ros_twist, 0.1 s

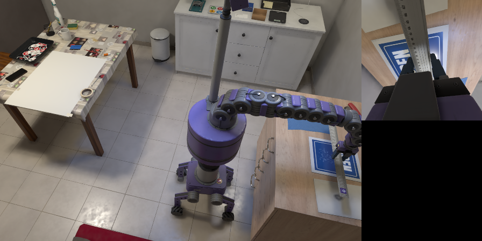R 732 -96 928, -1 0 -100, -99 13 1, 46. Base. Camera -115 -1004 2233, -6 64 -77, 99 10 1

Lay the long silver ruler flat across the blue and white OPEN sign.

twist: {linear: {x: 0.000, y: 0.000, z: 0.000}, angular: {x: 0.00, y: 0.00, z: 0.00}}
gripper: {position: 0.025}
cmd_vel: {linear: {x: 0.107, y: -0.002}, angular: {z: -0.03}}
